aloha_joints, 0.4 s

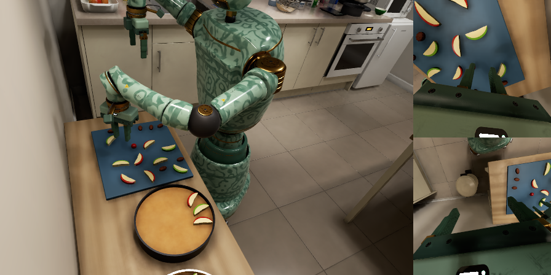R joints 140 43 -101 120 -95 110 -141, 407 -164 271, 0 0 -100, 0 100 0, 110. L joints 94 22 -81 84 120 -117 -38, 562 97 85, -1 1 -100, 67 -75 -2, 32. Torso joints 224. Base. Camera 730 792 704, -46 -60 -65, -85 50 14
[1.635, 0.384, -1.415, 1.467, 2.097, -2.045, -0.663, 0.29, 2.439, 0.752, -1.754, 2.092, -1.663, 1.917, -2.462, 1.00, 0.224, 0.000, 0.000, 0.000]

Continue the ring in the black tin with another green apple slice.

[1.599, 0.148, -1.408, 1.178, 1.988, -1.985, -0.739, 0.29, 2.439, 0.751, -1.753, 2.092, -1.662, 1.916, -2.461, 1.00, 0.224, 0.000, 0.000, 0.000]
